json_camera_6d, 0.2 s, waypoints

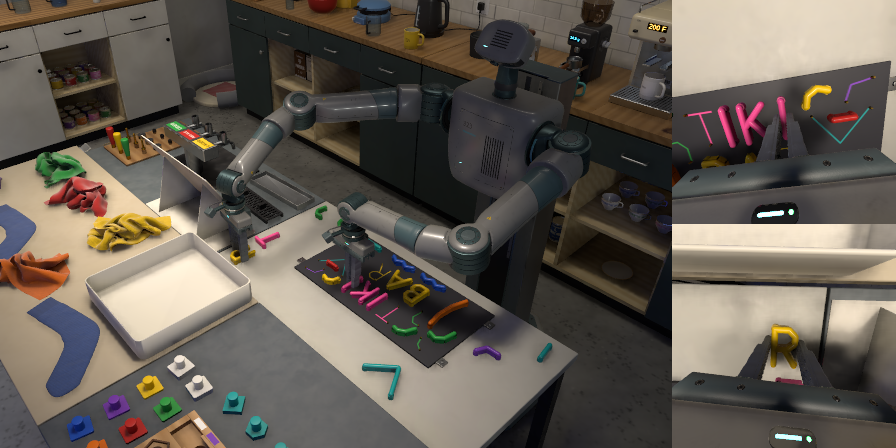R -304 94 1895, 1 82 57, -57 -46 68, 47. L 50 169 1761, 1 82 57, -65 -43 63, 10. Base. Camera 1171, -1 -82 -57
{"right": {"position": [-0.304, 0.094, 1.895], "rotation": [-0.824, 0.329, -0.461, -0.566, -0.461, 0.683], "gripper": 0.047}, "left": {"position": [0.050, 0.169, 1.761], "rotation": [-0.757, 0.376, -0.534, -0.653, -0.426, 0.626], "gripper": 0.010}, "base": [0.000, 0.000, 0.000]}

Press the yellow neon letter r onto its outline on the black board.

{"right": {"position": [-0.306, 0.096, 1.896], "rotation": [-0.825, 0.329, -0.460, -0.566, -0.462, 0.683], "gripper": 0.032}, "left": {"position": [0.051, 0.177, 1.766], "rotation": [-0.757, 0.378, -0.533, -0.654, -0.423, 0.628], "gripper": 0.000}, "base": [0.000, 0.000, -0.001]}
